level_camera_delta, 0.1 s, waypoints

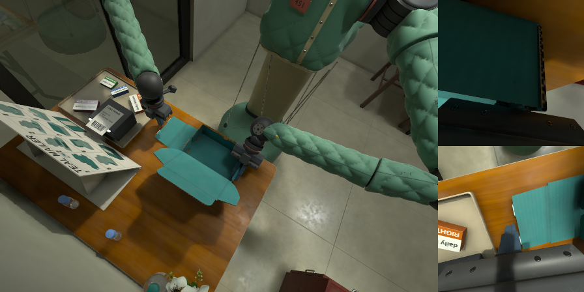R -146 788 496, 6 100 -3, 85 -7 -52, 0. L 158 783 274, -35 74 -58, 86 0 -52, 9. Base. Camera 1565, 11 89 45, 99 -12 0

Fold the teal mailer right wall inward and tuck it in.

R503512497501500501501 L499503499497499503498 B500500500
